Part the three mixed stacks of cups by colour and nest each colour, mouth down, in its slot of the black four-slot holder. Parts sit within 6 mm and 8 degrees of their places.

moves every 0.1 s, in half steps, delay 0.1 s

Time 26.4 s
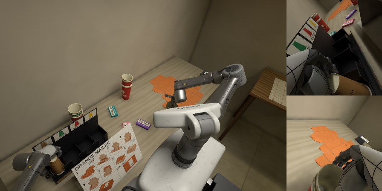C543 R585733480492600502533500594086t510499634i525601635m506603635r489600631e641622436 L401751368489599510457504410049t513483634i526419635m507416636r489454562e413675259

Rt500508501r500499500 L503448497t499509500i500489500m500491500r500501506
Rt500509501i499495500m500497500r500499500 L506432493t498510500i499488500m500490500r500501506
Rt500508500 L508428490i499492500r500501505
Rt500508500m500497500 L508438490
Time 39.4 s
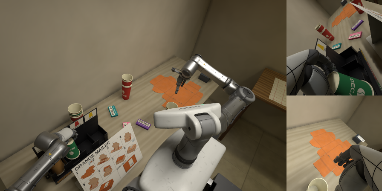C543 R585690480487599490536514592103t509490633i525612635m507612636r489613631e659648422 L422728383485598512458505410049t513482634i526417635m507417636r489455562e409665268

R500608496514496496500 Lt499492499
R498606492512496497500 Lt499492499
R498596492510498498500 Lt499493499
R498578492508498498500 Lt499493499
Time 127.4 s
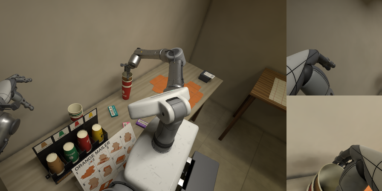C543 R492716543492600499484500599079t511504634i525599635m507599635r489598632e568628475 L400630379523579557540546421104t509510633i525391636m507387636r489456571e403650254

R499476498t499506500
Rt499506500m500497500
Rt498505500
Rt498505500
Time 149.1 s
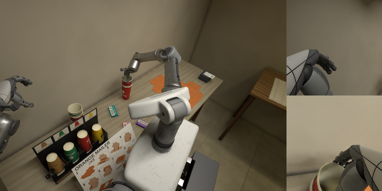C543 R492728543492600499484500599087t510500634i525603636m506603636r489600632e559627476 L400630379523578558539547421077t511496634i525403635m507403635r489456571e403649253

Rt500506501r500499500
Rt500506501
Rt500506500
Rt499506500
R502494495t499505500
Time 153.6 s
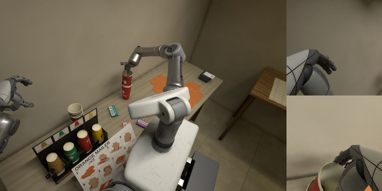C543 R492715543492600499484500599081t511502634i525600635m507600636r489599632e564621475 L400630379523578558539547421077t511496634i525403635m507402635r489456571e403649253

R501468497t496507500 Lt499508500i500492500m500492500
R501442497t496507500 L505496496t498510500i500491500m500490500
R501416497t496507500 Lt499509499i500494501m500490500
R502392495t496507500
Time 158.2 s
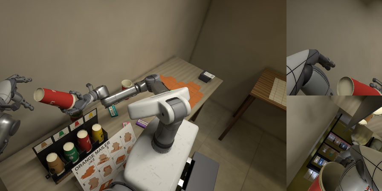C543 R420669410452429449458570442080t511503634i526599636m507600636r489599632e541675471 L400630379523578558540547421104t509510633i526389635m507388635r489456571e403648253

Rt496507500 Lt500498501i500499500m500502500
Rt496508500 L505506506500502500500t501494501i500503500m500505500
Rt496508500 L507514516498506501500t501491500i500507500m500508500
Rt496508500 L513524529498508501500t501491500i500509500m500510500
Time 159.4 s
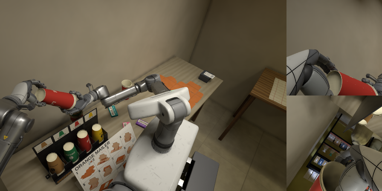C543 R420669410452429449458570442079t511504634i525598635m507600636r489599632e541675471 L406641389525580555535545418060t512489634i526413636m507413636r489456571e402655262

Rt496507500 Lt500493500i500504499m500504499r500500497
Rt496507500 Lt500492500i500503500
Rt496507500 Lt500492500i500504500m500504500r500500497
Rt496507500 Lt500492500r500500497
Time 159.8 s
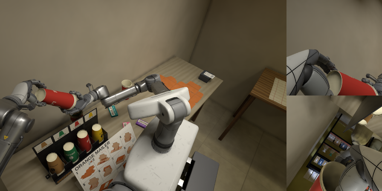C543 R420669410452429449458570442079t511504634i525598635m507600636r489599632e541675471 L406641389525580555535545418059t512489634i526414635m507413635r489456568e402655262

Rt496507500 Lt500493500r500500497
Rt496507500 Lt500493500r500500497
Rt496507500
Rt497506500i500498501m500497500 Lt500492499m500504499r500499498
R501494497497500503500t499502500i500499500m500499500 L503494501499502503500
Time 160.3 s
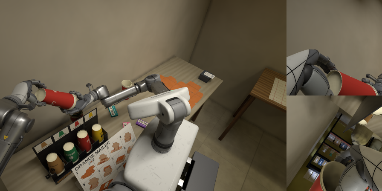C543 R420669410452429449458570442080t511503634i526599636m507600636r489599632e541675471 L406641389525580555535545418059t512489634i526414635m507414635r489456564e402655262

R498490496495500504500t500499500i500499500m500501500 L503486503495500504500
R494484496490500507500i499500500r500501500 L503474507493500508500t500493500r500499499
R489478496487500510500t500499500i500501500m500501500r500502500 L503464512489500509500
R487476495484500514500i500501500m500501500r500502500 L505454515483500512500
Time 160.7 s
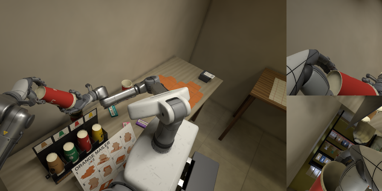C543 R418666410456423453455564438083t511502634i525600635m507601636r489600632e539679469 L406637390522584550532543415059t512489634i526414635m507414635r489455562e400649266

R487472495482500515500t500498500i500503500m500503500r500503500 L506450517482500515500
R487472495482500513500t499493500i500506500m500506500r500506500 L506452517484500514500
R489474494485502511500t499494500m500504500 L505456515486500513500
R493480494489502509500t500497500 L504466509489500509500
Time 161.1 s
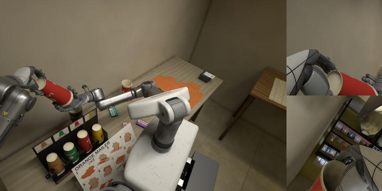C543 R415660410464414463449551431094t510496634i526606635m507607636r489606632e535687464 L406628394513591540528535411058t512489634i526414635m507414635r489454562e399635274

R496488495492500506500i499500500 L504478505493500508500
R498492496e487502495 L502484499
Re491496500 L499484494
L495478489
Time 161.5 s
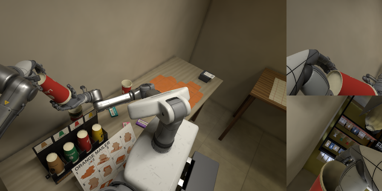C543 R415659410466412466448547429095t510495634i525606635m507607636r489607632e533689463 L406624395510592537527533410058t512489634i526414635m507414635r489454562e399631277

L493470485
Rt500501500 L493466485
L493466485
L494472487
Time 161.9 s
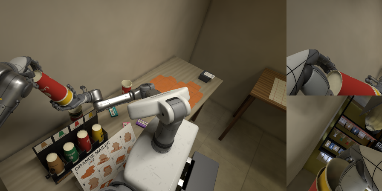C543 R415659410466412466448548429094t510496634i525606635m507607636r489607632e533689463 L404619393510592537527533410057t512488634i526415635m507415635r489454562e400628276

L496482491t501492500i499504500m500504500
L499490494
hold
hold
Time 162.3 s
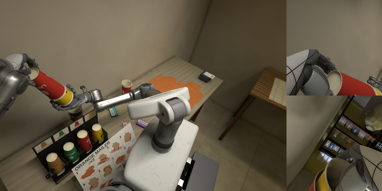C543 R415659410466412466448548429094t510496634i525606635m507607636r489607632e533689463 L403616391510592537527533410055t512487634i525415636m507415635r489454562e400626275

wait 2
Rt500502500i500498500m499499500
Rt501506500i500495500m499496500r500496500
Rt501509500i500492500m500492500r500493500
Rt500501500i500501500m500490500r500490500
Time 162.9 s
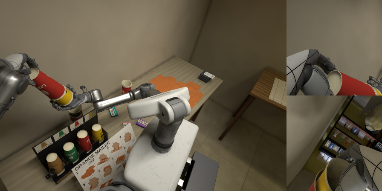C543 R415659410466412466448548429089t510499634i525604635m506605636r489606632e533689463 L403616391510592537527533410055t512487634i525416636m507416635r489454562e400626275

Rt500497500m500490500r500490500
Rt500505501i500496501m500502500r500496500 Lt501492499i500505499m500505499
Rt501514501i500491501m500503500
Ri500493500
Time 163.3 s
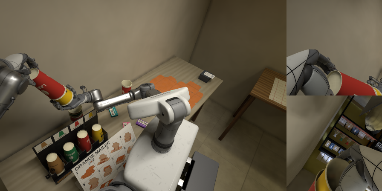C543 R415659410466412466448548429082t511501634i525601636m506599636r489595632e533689463 L403616391510592537527533410054t513486634i525417635m507416635r489454562e400626275

Rt500508500m500499499r500498500
Rt500505500
Rt499503500r500497500 L501496497
R502502499t499503500m500499500 L498484492
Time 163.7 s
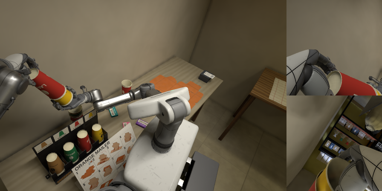C543 R415659410466412466448548429075t512508634i525598635m506600635r489596632e533689463 L403615391510592537527533410053t513486634i526417635m507417635r489454562e400626275

R505508502t499503500r500497500 L494472487
R508514503t499506500i500496500m500497500 L491456480
R509518505t499506500 L487444475
R510520507t499506500i500496500m500497500r500497500 L486438474t500493499i500503500
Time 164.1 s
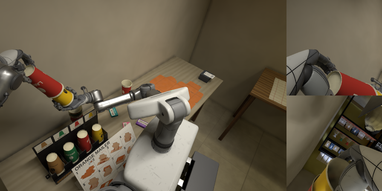C543 R415661411466412466448548429072t512509634i525596635m506598635r489595632e534689463 L401609389510592537527533410052t513486634i526417635m507417635r489454562e400623275

R508518507t499505500m500497500 L486442474t500493499
R507514506t498505500r500496500 L488454479t500493499
R505510502t498505500 L493468485t500493500
Rt498505500 L498484492t500493500
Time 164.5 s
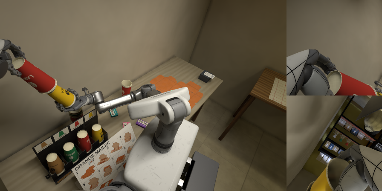C543 R417665413466412466448548429070t512510634i525594635m506597635r489594632e536691463 L398598384510592537527533410052t513485634i526417635m507417635r489454562e402617274

Rt498505500 Lt500493500
Rt498504500 Lt499494500
Rt497504500 L504498498t499494499
Rt498506500i500497500m500496500r501497499 Lt499493499
R502498499t497506499 Lt499493499
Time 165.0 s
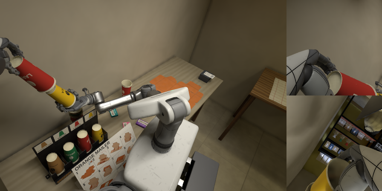C543 R417665412466412466448548429069t512510634i525593635m506597635r489593632e536691463 L398597384510592537527533410051t513485634i526417635m507417635r489454562e402616274

R499498503t497506499r500496500 Lt499494500
R496496511t497506500r500496500e488490503 Lt499494500
R490492522t497506500r500496500e483482506 L504504500t499494499
R480490538t496506500e477476508 L512514501499504503500t499492499i500504500m499505499
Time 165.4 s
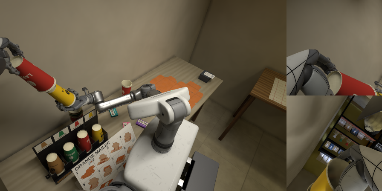C543 R416665414466412466448547429067t512511634i525593635m506596635r489592631e535690463 L398597384510592537527533410051t513485634i526417635m507418635r489454562e402616274

R474488549t496506500e470474507 L522532505496508506500t499492499
R472488554t496506500e469476505 L537554509493514508500t499492500
R476488548t496505500e470478503 L552574513492520510500t499492499
R484490533t496505499r500496500e476486500 L563590517491524513500t499492499
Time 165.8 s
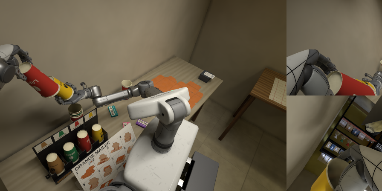C543 R410663426466412466448548429066t512511634i525592635m506595635r489592631e530684465 L405609386508594532517530406051t513485634i526418636m506418635r489454562e401621275

R492492517t496505499e484492499 L570600519490526516500t499492499
R498496505t496505499e488498497 L573604520490526516500t499492499
Rt496507500i500497500m501496500e492500497 L573604520490526516500t499492499
Rt496507500 L570604519487526515500t499492499
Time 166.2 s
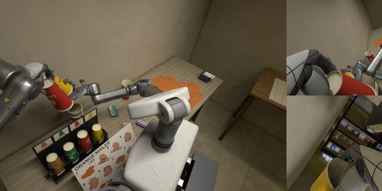C543 R408662429466412466448548429065t512511634i525592635m507595635r489591632e528682465 L419630390502597524496524403050t513485634i526418636m506418635r489454562e399630278

Rt497506500 L570604519487528515500t499492499
Rt497505499i500499500 L568604519489526514500t499492499
Rt497505499m500498499r500498500 L571604520490526516500t498493499e499540542
Rt498504500m500498500r500499500 L570604519490526516500t498493499
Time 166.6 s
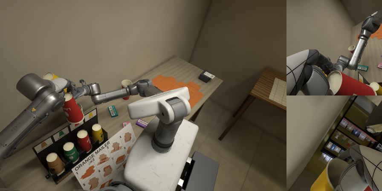C543 R408662429466412466448548429064t512512634i525591635m507594635r489591632e528682465 L433653394494599516475514404050t513485634i526418636m506418635r489454562e399639286

Rt498503500i499500500m500499500 L564604519491524513500t498493499m501504499
Rt498502500 L549604520492520510500t498492499
Rt499502500i500501500 L529604520493516510500t498492499
Rt498503500r500498500 L506602519496510506500t498492500
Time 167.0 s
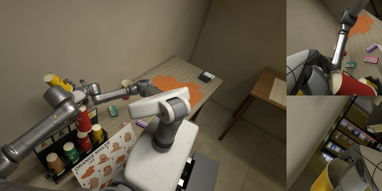C543 R409662429466412466448548429065t512511634i525592635m507594635r489591632e528683465 L443675399487599511460505409050t513485634i526418636m507418635r489454562e401649294

Rt498503500i500498500 L490596518t498492500
Rt498505500i500497500r500497500 L482584515500502500500t498492499
Rt498505500 L483566510t498493499
Rt497505500m500498500 L488544508t498493499m499503500
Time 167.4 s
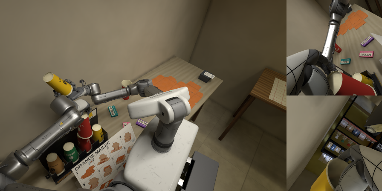C543 R408662429466412466448548429065t512512634i525591635m507594635r489590632e528682465 L440693403487599510458504409050t513485634i526418636m507418635r489454562e403661295

Rt498504500 L495526502t498493499
Rt498504500i500499500 Lt498493499
Rt498504500 Lt498493499
Rt498504500 Lt498494499
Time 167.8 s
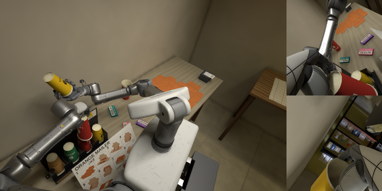C543 R409662429466412466448548429065t512511634i525591635m507594635r489590632e529682465 L439697403487599510458504409050t513485634i526418636m507418636r489454562e403663295

Rt498504500 Lt498494499
Rt498505499 Lt498494499r500500501
Rt497505499i500498500 Lt498493499
Rt497505499 L498498496t498493500
Rt498503500i500499500r500499500 Lt498493500
Rt498503500m500499500 Lt498493500r500500499
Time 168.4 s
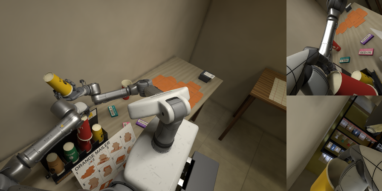C543 R408662429466412466448548429064t512512634i525591635m507594635r489590632e528683465 L439697403487599510458504409050t513485634i526418636m507418636r489454563e403663295

Rt499502500i500501500 Lt498493499m501503499
Rt499502500 Lt498493499
Rt499501500m499500500r500500499 L501498497t498494499
Rt499502500i500499500r500499500 L496500502t498494499r500500501
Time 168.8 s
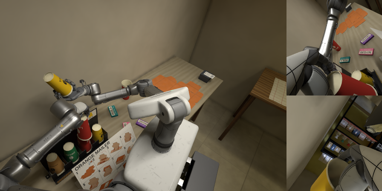C543 R408662429466412466448548429065t512511634i525591635m507594635r489590632e528683465 L439697403487599510458504409050t513485634i526418636m507418635r489454562e403663295

Rt498503500r500498500 L492504506501500502500t498493499
Rt498504500i500498500m500498500 L483512512t498492499
Rt498505500r500497500 L481522515503500501500t498492499r500500499
Rt498505500 L485538511503500501500t498492499
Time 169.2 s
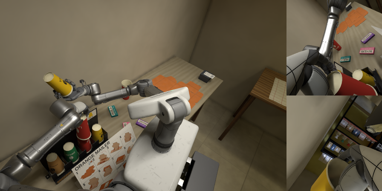C543 R408662429466412466448548429065t512511634i525591635m506594635r489590632e528683465 L436699406486598510458504409050t513485634i526418636m508418635r489454563e404664296

Rt498504500 L494554505t498493499
Rt498504500r501499500 L497564499t498493499
Rt498504500 L500568496t498493499
Rt498504500r500498500 L502570495t498493499
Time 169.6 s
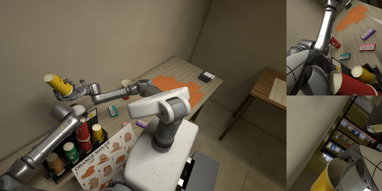C543 R408662429466412466448548429065t512511634i525591635m506594636r489590632e529682465 L434711407486598511458504409050t513485634i526418636m508418635r489455562e406672295

Rt498504499 L503572497t498493499
Rt498504499 L501572497t498493499
Rt498504499 L501572497t498492499
Rt498503500i500499500r500499500 L501570497t498491499
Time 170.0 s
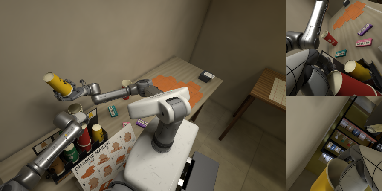C543 R408662429466412466448548429064t512512634i525591635m506594636r489590632e529682465 L434724407486598511458504410052t513486634i526418636m508418635r489455562e409680294

Rt498503500m500499500 L501566497t498491499
Rt499502500i500501500 L500554496t498490499
Rt499502500 L500542496t499489500
Rt499502500 L501530497t499488500
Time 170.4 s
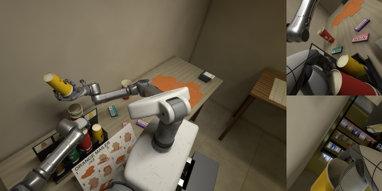C543 R409662429466412466448548429065t512511634i525591635m506594636r489590632e528682465 L434737407486598512458505410057t512489633i527416636m508416636r489455562e412687293

Rt499502500i500499500 L501518497t499488499
Rt499503500r500498499 Lt499487499m499505499
Rt498503500 Lt500487499
Rt498504500 L501498497t500487499
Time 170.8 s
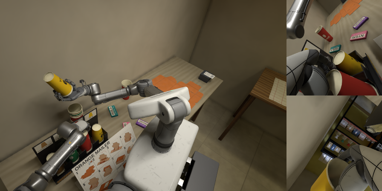C543 R408663429466412466448548429065t512511634i525591635m506594636r489590632e528683465 L434742407486598511458504410058t512490634i527416636m507416636r489455562e414689293

Rt498504500 Lt500487499
Rt498504500i500499500 Lt500490500i499504500m500504499
Rt498504500 L501500497t500496500i500502500m500502500
Rt498504500 Lt500501500i501500500m500499500
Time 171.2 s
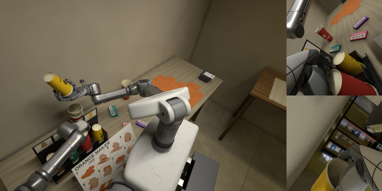C543 R408662429466412466448548429065t512511634i525591635m506594636r488590631e528683465 L434742407486598511458504410058t512490634i526415636m507416636r489455562e414689293

Rt498504500 Li500499500
Rt498504500 Lt500501500m500499500
Rt498504499 L503496497i500499500m500499500
Rt498504499i500498500 L503490497t500502500i500497500m500497500
